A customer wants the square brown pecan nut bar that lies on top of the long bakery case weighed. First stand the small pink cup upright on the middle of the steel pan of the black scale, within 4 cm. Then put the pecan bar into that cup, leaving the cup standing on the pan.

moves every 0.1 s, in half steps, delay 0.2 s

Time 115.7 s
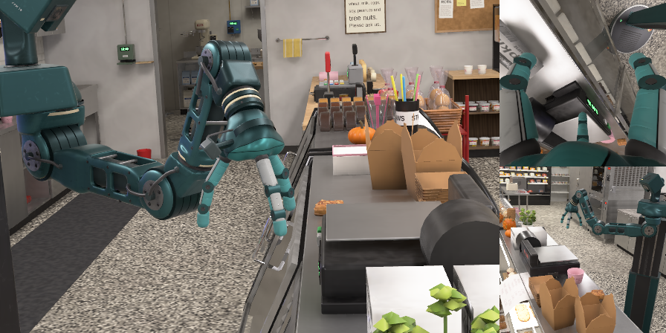C512 R500581548504600498463503593148t500416653i573542653m427542653e464579590

hold
R509496510t500506500i495497500m505497500
R522490525499498498500t500512500i490494500m510494500
R540482544499496496500t500511500i490494500m510494500
R553476561498496494500t500508500i491495500m509495500
R559476574498496492500t500506500i491495500m509495500
R561478580498496492500t500505500i491495500m509495500
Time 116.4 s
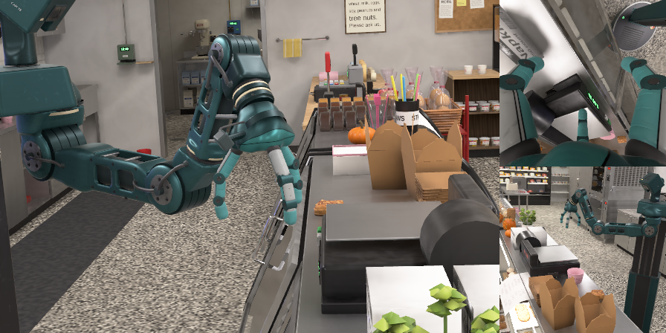C512 R506578555507600498461505592127t500428653i562536653m438536653e467577593

R560482584498496492500t500506500i491495500m509495500
R557484588500494492500t500507500i491495500m509495500
R553488589500494492500t500508500i490494500m510494500
R552492591500496492500t500508500i490494500m510494500
R548498592501496489500t500508500i490494500m510494500
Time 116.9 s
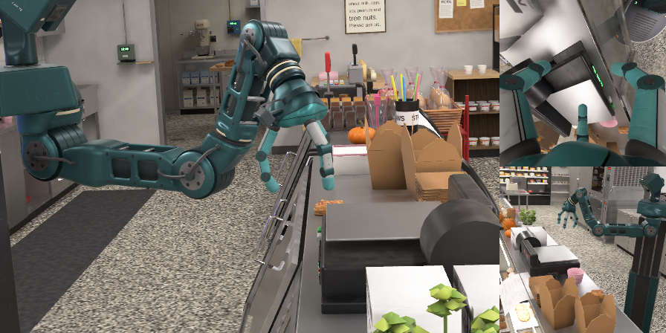C512 R521573575513599497458509590102t500437653i550529653m450529653e477575608

R545502595501494489500t500508500i496497500m504497500
R541506596502494491500t500508500i495497500m505497500
R537508598502494491500t500510500
R533514597502494491500t500503499i495497499m505497499
R529516598501494489500t500512497i483490495m517490495
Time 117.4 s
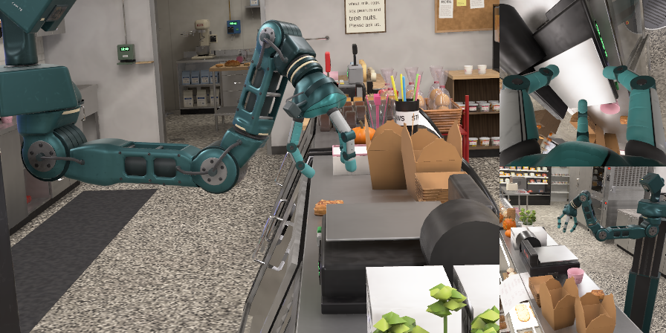C512 R534573601522597498455513588076t500450653i538522653m462522653e483577626

R525520599503494489500t500504500i499500500m501500500
R521524600504494491500t500509499i494496498m506496498
R515528600504494491500t500498501i508505502m492505502
R510530599504494491500
R506532598504494491500
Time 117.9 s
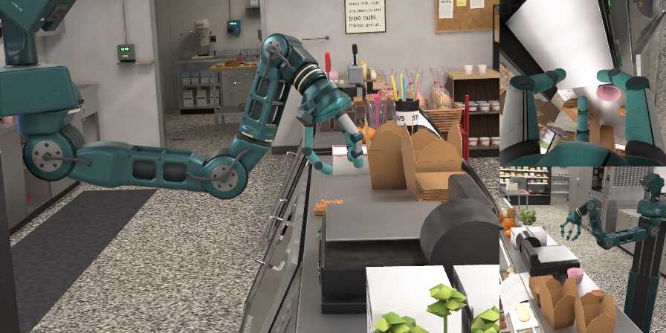C512 R542578628532595501451516586054t500461652i529517651m471517651e485584644

R502536598504494491500
R495540597504494491500
R491542596505494490500
R487542589505494490500
R482542580504494493500
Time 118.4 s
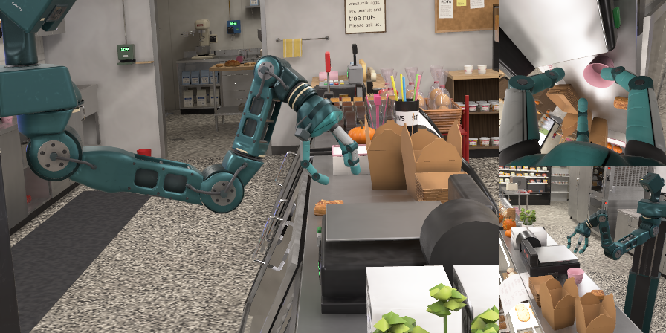C512 R544588658541591506448518583065t500459652i535520653m465520653e481596662

R481538570504494493500
R481532558503494495500
R484526544503496497500
R486520531503498497500
R491512519501498498500
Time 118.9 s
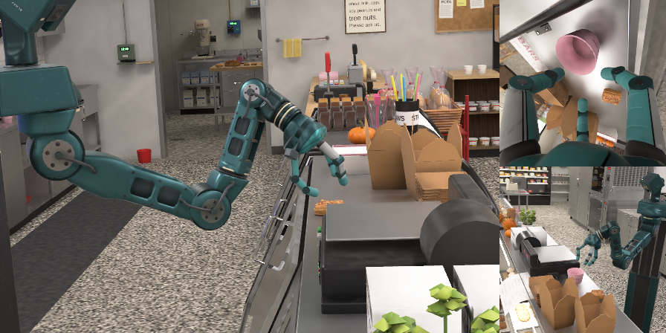C512 R539598678547588512445519581065t500459652i535520653m465520653e472608674

hold
hold
R500502500i499500500m501500500
R504516501t500506500i495497500m505497500
R509530504t500511500i490494500m510494500
R511538503t500512500i489494500m511494500
